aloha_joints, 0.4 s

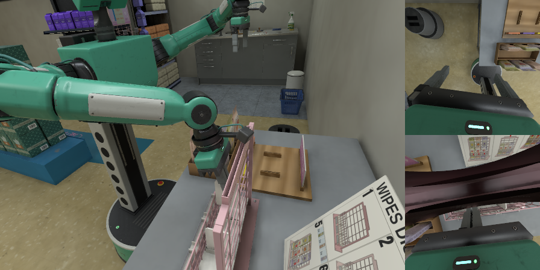R joints 110 43 -119 90 -84 62 -146, 700 -280 180, 25 5 -97, 18 -98 0, 2. L joints 121 63 -93 108 -69 108 -132, 496 349 393, 0 0 -100, 0 -100 0, 110. Torso joints 640. Base. Camera 875 -636 562, -46 72 -51, 87 49 -9
[2.105, 1.093, -1.630, 1.878, -1.201, 1.887, -2.304, 1.00, 1.917, 0.755, -2.083, 1.567, -1.460, 1.083, -2.550, 0.02, 0.640, 0.000, 0.000, 0.000]

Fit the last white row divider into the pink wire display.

[2.105, 1.094, -1.630, 1.880, -1.201, 1.886, -2.303, 1.00, 1.856, 0.743, -2.115, 1.563, -1.508, 1.006, -2.523, 0.00, 0.640, 0.000, 0.000, 0.000]
